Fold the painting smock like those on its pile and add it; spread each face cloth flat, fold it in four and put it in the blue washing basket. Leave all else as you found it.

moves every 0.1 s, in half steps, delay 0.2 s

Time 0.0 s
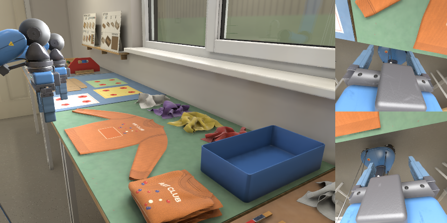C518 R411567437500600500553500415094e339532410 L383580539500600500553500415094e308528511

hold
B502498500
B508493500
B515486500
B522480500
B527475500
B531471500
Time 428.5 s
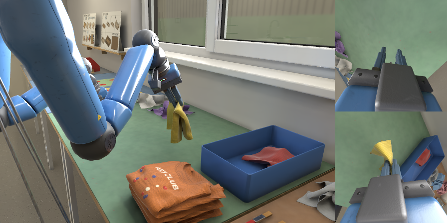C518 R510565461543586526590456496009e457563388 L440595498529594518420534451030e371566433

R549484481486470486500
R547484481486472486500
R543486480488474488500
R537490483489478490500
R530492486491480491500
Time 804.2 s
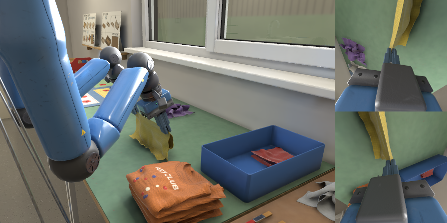C518 R499585450530593519580464549003e451567375 L470585498530593518421536451002e391569452

R530530517492500513500 L530530519492500513500
R530528519492500513500 L530530519492500513500
R531528519492500515500 L530528519492500513500
R531528519492500515500 L530526519492500515500
R531526519492500515500 L531526521492500515500
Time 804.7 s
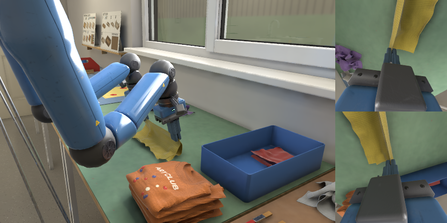C518 R508594456518598511583478551003e459564384 L478594503518598511417521448002e404567459

R530522517492500513500 L530522519492500513500
R528518516492500511500 L528518516492500513500
R526514516492500511500 L526514516492500511500
R524512514494500511500 L524512516495500509500
R522510514495500509500 L522510515495500509500
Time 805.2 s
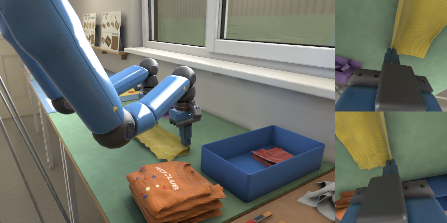C518 R516601461505600503585494552003e468557394 L487601509505600503415506447002e417562467

R520508513495500507500 L520508513495500509500
R517504511495500505500 L517506511497500508500
R511504506497500504500 L511504506
L506500503
L500498500500500500500
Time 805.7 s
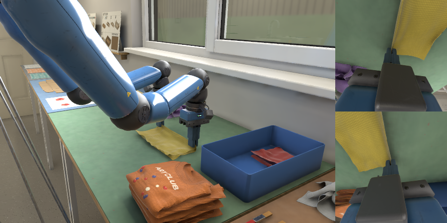C518 R522604465496600497585504552003e476550402 L493604512496600497415495447002e427556473

R500498500
hold
R500500500500500502510 L500500502500500500510
R502498500500500500507 L502500502500500500507
R504498501500500500516 L504498503500500500516
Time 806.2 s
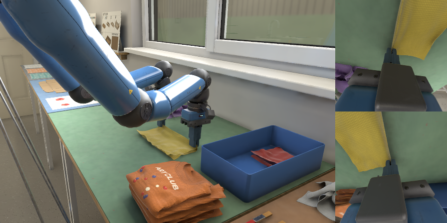C518 R523604465496600497585505552003e477549403 L493604513496600497415495447002e428555474

R504496503500500500500 L504496503
R506496503500500498516 L506496503500500498516
R505494505 L506496503
R505494505 L506494503502500498500
R506490503503504496500 L506490503503500496500
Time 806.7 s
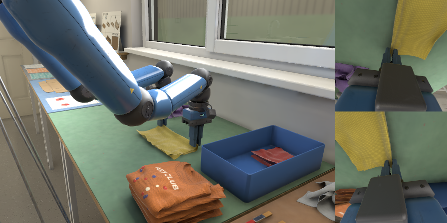C518 R524604465496600497585505552009e478548403 L494604514496600497415495447009e428555474

R504486501503508494500 L503484505503500496500
R504480503503512494500 L501480504503500494500
R504476503505516495500 L501476506505500493500
R502478502505518495500 L499476506505500493500
R502480502503518496504 L499476506503500492500
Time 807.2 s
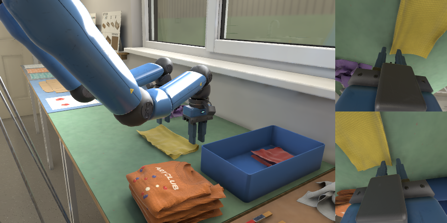C518 R525601466499600499588501547029e478548403 L496601515500600500415500447028e428555474

R498486502502520498500 L495478507503500492500
R495490503502522498508 L491482507505500495500
R491492505502524498500 L487482506505500495500
R487492506502524498513 L485480508505500493500
R482492509502526498500 L480482509503500492500
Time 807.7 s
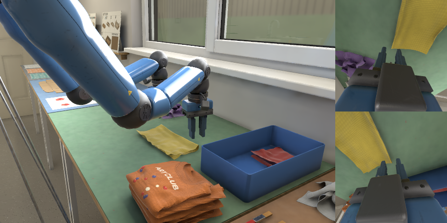C518 R525596467503600502595497530029e476550402 L495595517506600504415508447028e425557473

R480492511502528498504 L476482509503500492503
R480494511502528500500 L474484508505500493500
R480496513502530500505 L472486508505500495500
R478496513502530500500 L472486508503500494500
R478498513502530500504 L473490506503500494500
